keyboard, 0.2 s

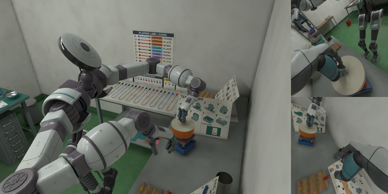R 56 723 726, 0 100 0, 95 0 30, 44, tips 21 26 153, 34 90 155, 9 91 155. L 242 862 1165, -1 100 0, 65 0 76, 18, tips 35 -39 152, 33 -83 155, 7 -73 152. Base. Camera 1127, -2 51 86, 100 3 0

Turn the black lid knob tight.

L> x14 thumb 8 21 6 index 3 -16 4 middle -1 -3 1
